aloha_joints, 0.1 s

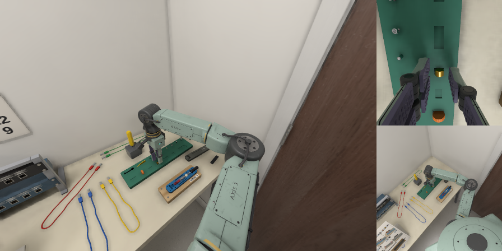R joints 53 95 -85 101 -84 94 -69, 734 -26 51, -1 0 -100, -90 -44 1, 25. Torso joints 619. Base. Camera 240 -27 567, 79 -25 -57, -30 -95 0
[0.932, 1.651, -1.487, 1.756, -1.473, 1.644, -1.198, 0.21, 0.619, 0.000, 0.000, 0.000]

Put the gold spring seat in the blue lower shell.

[0.936, 1.642, -1.483, 1.764, -1.483, 1.644, -1.194, 0.21, 0.620, 0.000, 0.000, 0.000]
